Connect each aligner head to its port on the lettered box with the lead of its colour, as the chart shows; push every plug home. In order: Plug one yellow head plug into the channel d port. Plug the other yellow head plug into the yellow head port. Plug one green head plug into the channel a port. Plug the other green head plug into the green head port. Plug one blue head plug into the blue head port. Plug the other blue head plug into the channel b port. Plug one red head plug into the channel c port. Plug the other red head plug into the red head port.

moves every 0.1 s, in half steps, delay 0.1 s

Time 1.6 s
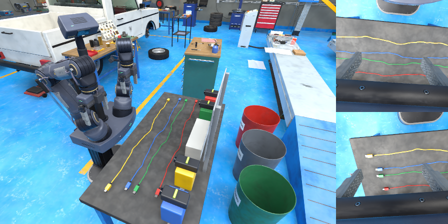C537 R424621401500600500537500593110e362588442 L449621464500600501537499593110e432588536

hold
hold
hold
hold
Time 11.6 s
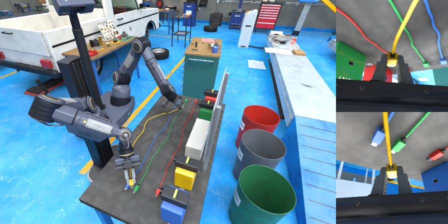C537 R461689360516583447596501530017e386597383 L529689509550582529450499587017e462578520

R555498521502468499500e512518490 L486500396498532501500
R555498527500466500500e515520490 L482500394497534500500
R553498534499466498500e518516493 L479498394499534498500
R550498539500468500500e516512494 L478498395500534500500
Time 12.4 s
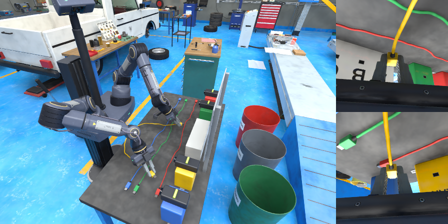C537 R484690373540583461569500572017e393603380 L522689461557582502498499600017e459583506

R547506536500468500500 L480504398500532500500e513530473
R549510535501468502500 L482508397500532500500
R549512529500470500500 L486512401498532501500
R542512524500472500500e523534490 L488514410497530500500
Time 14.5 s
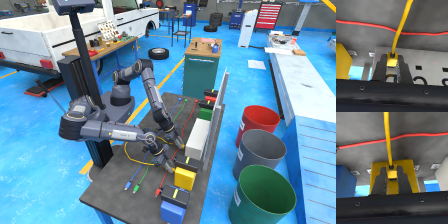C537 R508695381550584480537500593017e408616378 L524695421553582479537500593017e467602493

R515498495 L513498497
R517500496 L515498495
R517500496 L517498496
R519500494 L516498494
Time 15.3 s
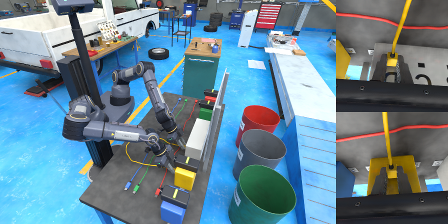C537 R511695380549585480537500593017e410618379 L527695420553582479537500593017e469606493

R509500498 L506498498
R503500500 L501498502
R497500503 L497498503
R495500504e495504497 L495498504
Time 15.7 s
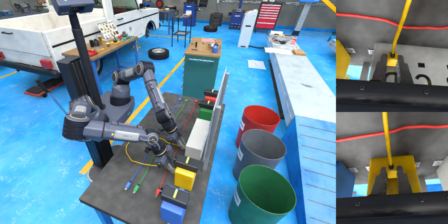C537 R511695380550584480537500593017e410617379 L527695420553582479537500593017e469605493

R495500504e497506497 L495498504
R495500504e499504498
hold
hold
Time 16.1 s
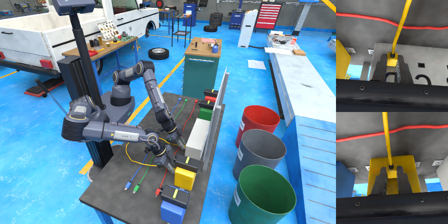C537 R511695380551584480537500593017e409617378 L527695420553582478537500593017e468604493

R497498503500500500500
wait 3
R497498503500500500513 L495498504500500500513
hold
hold
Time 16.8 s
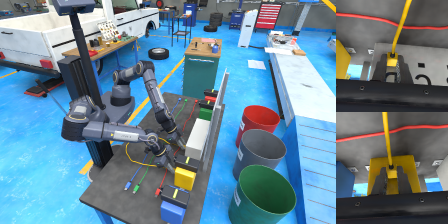C537 R511695380551583480537500593017e409617378 L527695420554581478537500593017e468604493

hold
L497496503
hold
R498496504 L498498504
R481486509 L485486513
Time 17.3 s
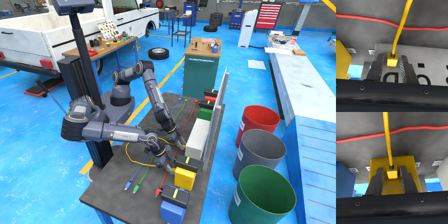C537 R511695380551583480537500593030e409617378 L526695420554582478537500593030e468604493

R458472513498502501500 L468470527500498500500
R451472511500512500500 L466462556500488500500
R460478506500526500500 L475466585500474500500
R467486499500536500500 L494478603500466500500
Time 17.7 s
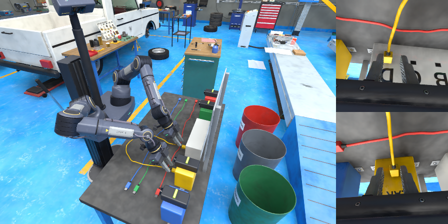C537 R504690382550583478541500591030e404611379 L521690426554582480534500594030e464596496

R469488498500538500500e502482509 L509490611501464502500
R465490496500536500500e501488507 L516498610501462502500
R464490495500536500500e502486509 L519500613500462500500
R464492495497538500500e505486509 L519498613500462500500
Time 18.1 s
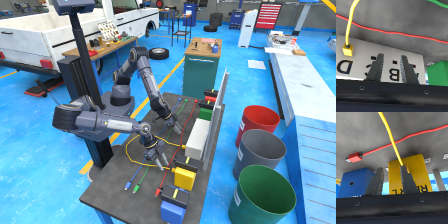C537 R497688381543583465564500577030e403606381 L522687449557582495508500600030e459586503

R464492495497536500500 L519498611500464500500
R464496495500536500500 L519500613501462502500
R464496492500536500500 L516500608501464502500e511490531
R462498490500538500500 L517500612500462500500e513492534
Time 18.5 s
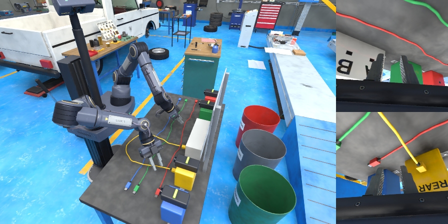C537 R489687379532583454582500557030e404603383 L526687473556582511480501598030e459582509

R464498492498538501500 L517498612502464499500
R464500492498538501500 L516498610500464500500
R464502489499536498500 L515500609500464500500
R464504489499536498500 L516500610500464500500
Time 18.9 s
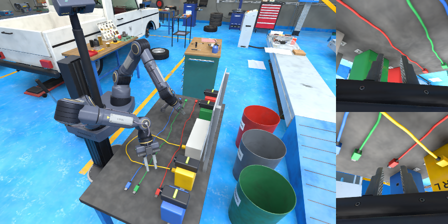C537 R481687376517583447595500531030e406602385 L530687497551582526454501589030e461580516

R464506489498536501500 L516498610500462500500
R467508489498536501500e512514495 L516498610500462500500
R468510488500536500500 L515500606500464500500
R470512486500538500500 L515502606500464500500
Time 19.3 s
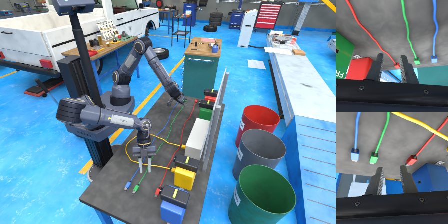C537 R474689374502582443600500504030e407603385 L534687521542582539431501572030e465579523

R470516486498538501500 L515508606501464502500
R475518487497536500500 L514520599501466502500e536524527
R481518487499534498500 L515532588500468500500e541532520
R484518488500526500500 L514536568502474499500e539532511
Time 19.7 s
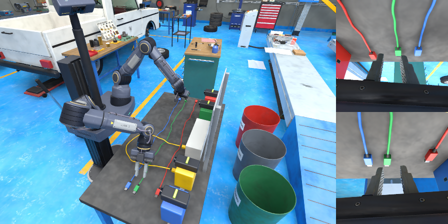C537 R467692370486582444597500475030e410606384 L537689543529582549414500551030e471582529

R487516488498518501500 L510532545502482499500e532530504
R492510494 L504520520e517518498
R496502498500502500500 Le506508498
R498498501
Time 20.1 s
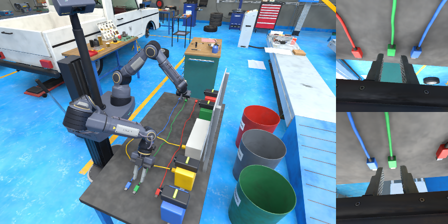C537 R465696368478582447592500462030e412609383 L540696554522582553408500538030e477588531

L498498501
hold
R498498501
R497504497 L500504506
R493520485500498500500 L505520515500498500500
